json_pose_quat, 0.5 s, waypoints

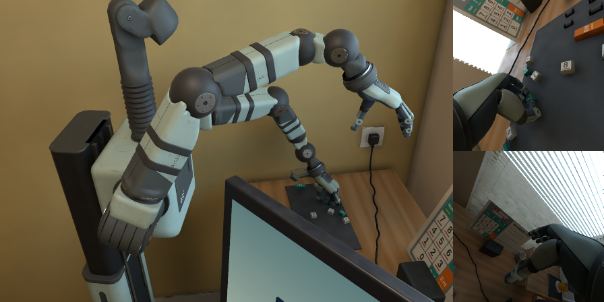R 562 15 565, 0 0 -100, 100 0 0, 81, tips 13 -10 103, 18 89 104, 3 90 105, -11 90 102. L 503 415 8, 1 0 -100, -89 45 -1, 6, tips 14 -26 91, 15 -53 92, 6 -37 63, -8 -34 55. Base. Camera 402 -822 1065, -16 81 -56, 99 16 -6
{"right": {"position": [0.562, 0.015, 0.565], "rotation": [0.000, 0.707, 0.707, -0.001], "gripper": 0.081, "thumb": [0.013, -0.010, 0.103], "index": [0.018, 0.089, 0.104], "middle": [0.003, 0.090, 0.105], "ring": [-0.011, 0.090, 0.102]}, "left": {"position": [0.503, 0.415, 0.008], "rotation": [0.004, -0.526, 0.851, -0.005], "gripper": 0.006, "thumb": [0.014, -0.026, 0.091], "index": [0.015, -0.053, 0.092], "middle": [0.006, -0.037, 0.063], "ring": [-0.008, -0.034, 0.055]}, "base": [0.000, 0.000, 0.000]}

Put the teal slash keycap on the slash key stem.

{"right": {"position": [0.562, 0.015, 0.564]}, "left": {"position": [0.502, 0.415, 0.008], "gripper": 0.000, "thumb": [0.015, -0.030, 0.088], "index": [0.016, -0.047, 0.088], "middle": [0.006, -0.037, 0.060], "ring": [-0.008, -0.034, 0.052]}}
